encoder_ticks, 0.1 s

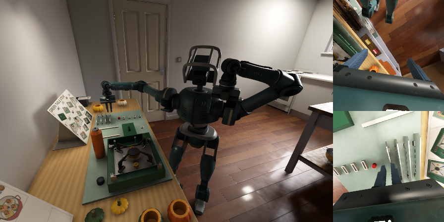R joints 81 117 -72 87 -86 99 -72, 181 -671 106, 0 1 -100, 69 -73 0, 14. L joints 155 42 -110 106 142 -102 62, 309 171 327, 0 0 -100, 0 100 0, 110. Torso joints 313. Base. Camera 991 194 618, -83 -37 -42, -42 91 2
2965,3377,1225,3042,1074,3179,1233,14,3810,2520,795,3257,3661,886,2750,110,313,0,0,2048

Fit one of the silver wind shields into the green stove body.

2960,3384,1194,2989,1067,3145,1164,14,3810,2521,795,3257,3661,886,2750,110,313,0,0,2048
